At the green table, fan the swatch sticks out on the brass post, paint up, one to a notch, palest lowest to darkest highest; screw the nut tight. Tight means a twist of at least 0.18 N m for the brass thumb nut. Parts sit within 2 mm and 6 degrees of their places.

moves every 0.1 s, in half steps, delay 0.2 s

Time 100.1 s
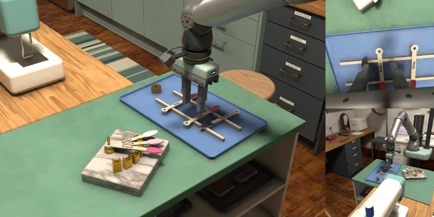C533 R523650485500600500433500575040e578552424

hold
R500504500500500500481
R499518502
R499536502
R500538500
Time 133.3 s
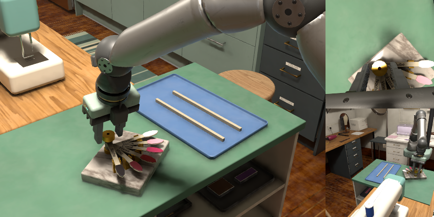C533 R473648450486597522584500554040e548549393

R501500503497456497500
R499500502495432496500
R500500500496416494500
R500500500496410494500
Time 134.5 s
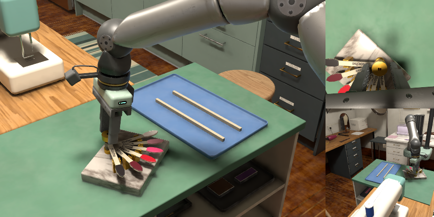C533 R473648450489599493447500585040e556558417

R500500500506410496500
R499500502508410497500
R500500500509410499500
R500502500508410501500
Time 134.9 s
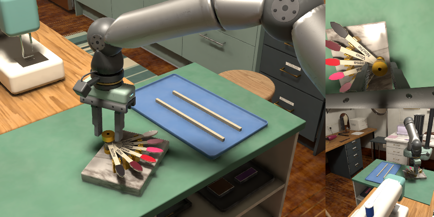C533 R473648450497600493405500531040e555563421

R500500500506418500500
R498500499506430502500
R500500500504452501460
R502500501502480501500
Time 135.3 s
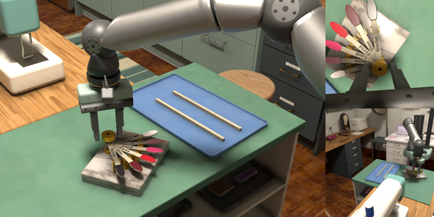C533 R473648450501600498406500465040e555565423

R501500498500496500500
hold
R501500498500526500500
R501500498500572500500
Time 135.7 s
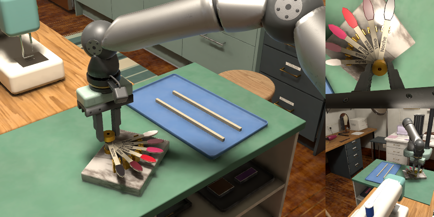C533 R473648450500600500416500446028e556565423

R501500498500604500500
R501500498500614500500
R501500498500614500500
R498500499500614500500
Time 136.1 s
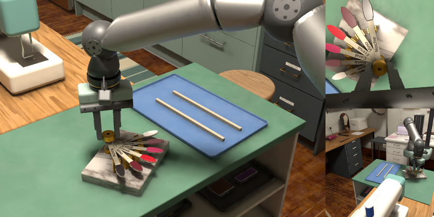C533 R473648450500600500401500489028e555563420

R498500499500614500500e488494482
R498500499500614500500
R498500499500614500500
R498500499500614500500
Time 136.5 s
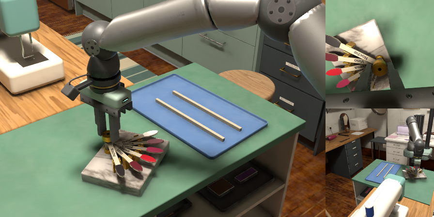C533 R473648450500600500428500570028e552561415

R500500500500612500500
R500502500500612500500
R500502500500612500500
R500502500500612500500
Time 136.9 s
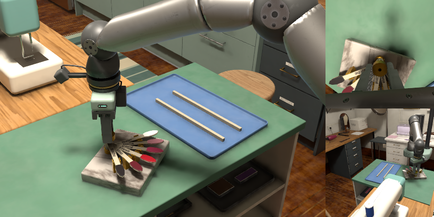C533 R473648450500600500507500600027e548559410

R500502500500614500500
R500502500500614500500
R500502500500612500500
R500502500500612500500
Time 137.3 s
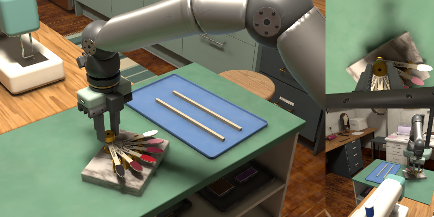C533 R473648450500600500581500558027e545558405

R500502500500612500500
R500502500500614500500
R498502499500614500500
R498502499500612500500
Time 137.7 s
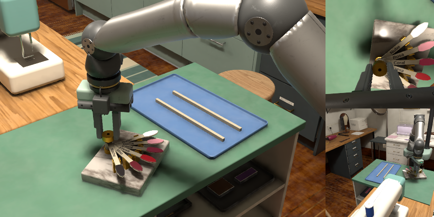C533 R473648450500600500597500476027e542559400

R498502499500612500500
R498502499501614498500
R498502499500602500500
R498502499500582500500
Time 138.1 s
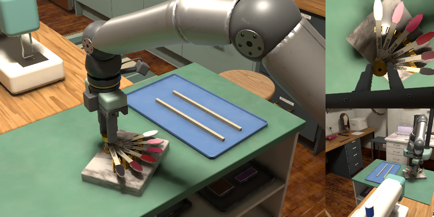C533 R473648450500600500544500410027e538559395

R498502499500554500500
R498500499500522500500
hold
R497500501500500500500
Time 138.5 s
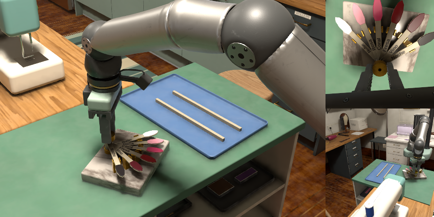C533 R473648450500600500483500402027e535561391

hold
hold
R500500500500500500500
hold
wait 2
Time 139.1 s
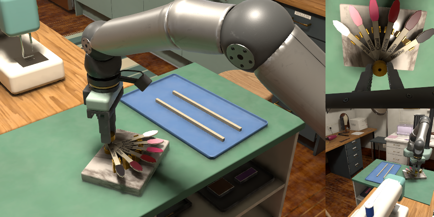C533 R473648450500600500480500402027e535561391

R500500500500498500511
hold
R500500500500500500500
hold
R500500500500482500500
R500500500500436500500
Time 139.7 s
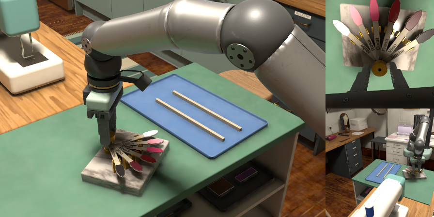C533 R473648450500600500480500402038e535561391

R499500502500398500500
R499500502500386500500
R498500499500386500500
R500500500500386500500
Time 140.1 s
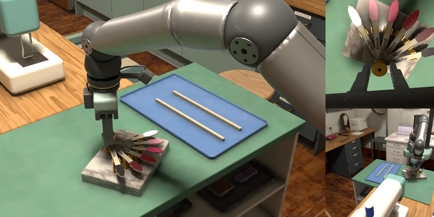C533 R473648450500600500524500403038e537560393

R500500500500384500500
R500500500500384500500
R500500500498384499500
R500500500498386499500
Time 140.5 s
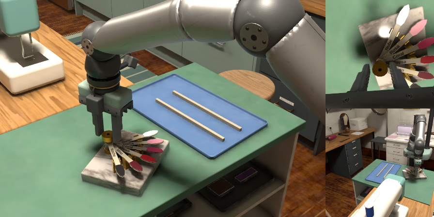C533 R473648450500600500591500458038e541559398

R500500500500386500500
R500500500500384500500
R500500500500386500500
R500500500500386500500
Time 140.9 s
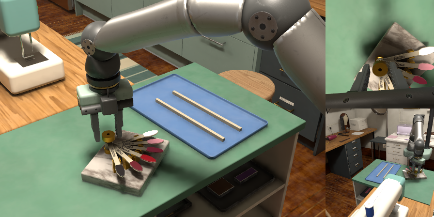C533 R473648450500600500590500544038e544558404

R500500500500386500500
R500502500500386500500
R500500500500384500500
R500500500500384500500
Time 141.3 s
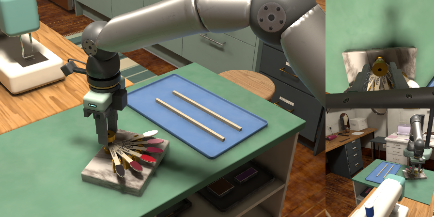C533 R473648450500600500523500597038e548559409

R500500500500386500500
R500500500500386500500
R500500500500384500500
R500500500500386500500
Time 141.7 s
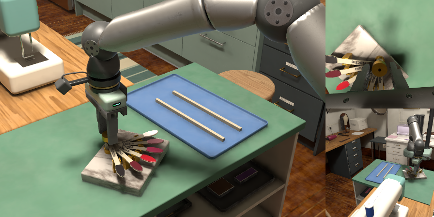C533 R473648450500600500439500579038e551560414

R500502500500386500500
R500502500500384500500
R500500500500396500500
R500500500500424500500
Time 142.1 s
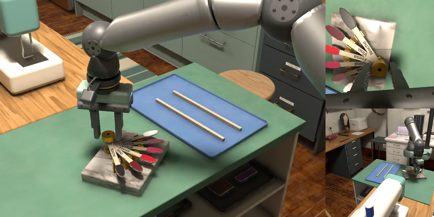C533 R473648450500600500400500503038e554563420

R500500500500454500462
hold
R500500500500496500500
hold
